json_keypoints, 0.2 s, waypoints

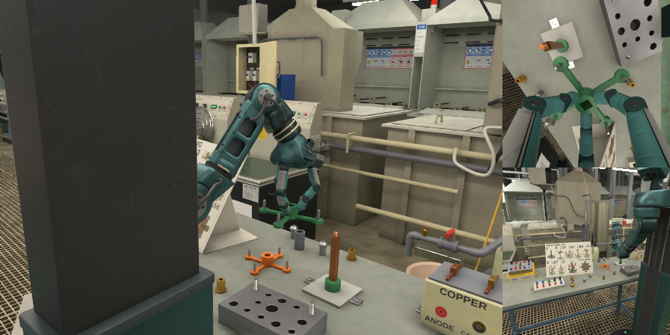R -83 -448 196, 1 0 -100, 78 62 1, 25, tips 0 -21 151, 18 10 152, -18 10 151. Base. Camera -565 269 491, 62 -75 -24, -77 -64 1
{"arm": {"points": [-84.1, -448.4, 316.2, -100.8, -462.1, 196.0, -65.6, -434.4, 196.3], "thumb": [0.0, -20.6, 151.0], "index": [18.0, 10.4, 151.5], "middle": [-17.9, 10.3, 151.4]}, "base": [0.0, 0.0, 0.000]}

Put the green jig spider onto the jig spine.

{"arm": {"points": [-134.5, -464.5, 326.2, -147.7, -472.8, 206.2, -121.0, -457.5, 206.1], "thumb": [0.0, -3.3, 142.1], "index": [-6.0, -3.5, 136.5], "middle": [5.6, -3.1, 136.5]}, "base": [-0.7, 0.0, 0.001]}
